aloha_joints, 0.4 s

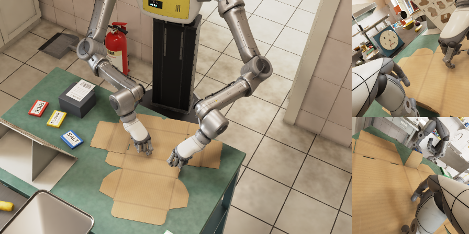R joints 49 12 -50 77 45 -59 2, 685 81 832, 1 1 -100, 56 83 2, 38, tips 13 14 127, 16 88 129, 6 47 80, -11 44 71. L joints 45 45 -38 81 73 -54 -9, 752 256 894, 2 -13 -99, -77 63 -10, 17, tips 16 -29 119, 17 -78 123, 6 -47 80, -11 -43 71. Torso joints 754. Base. Camera 1778 466 2362, -64 -15 -75, -28 96 5
[0.784, 0.784, -0.666, 1.413, 1.267, -0.949, -0.160, 0.17, 0.016, -0.029, 0.119, 0.017, -0.078, 0.123, 0.006, -0.047, 0.080, -0.011, -0.043, 0.071, 0.863, 0.215, -0.873, 1.338, 0.779, -1.036, 0.035, 0.36, 0.013, 0.014, 0.127, 0.016, 0.088, 0.129, 0.006, 0.047, 0.080, -0.011, 0.044, 0.071, 0.754, 0.000, 0.000, 0.000]

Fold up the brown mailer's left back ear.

[0.792, 0.705, -0.725, 1.378, 1.193, -0.893, -0.108, 0.17, 0.016, -0.027, 0.123, 0.017, -0.077, 0.123, 0.007, -0.047, 0.080, -0.010, -0.043, 0.072, 0.855, 0.200, -0.885, 1.295, 0.780, -1.017, 0.024, 0.37, 0.014, 0.018, 0.128, 0.015, 0.098, 0.131, 0.006, 0.047, 0.081, -0.011, 0.043, 0.072, 0.752, 0.000, 0.000, -0.001]
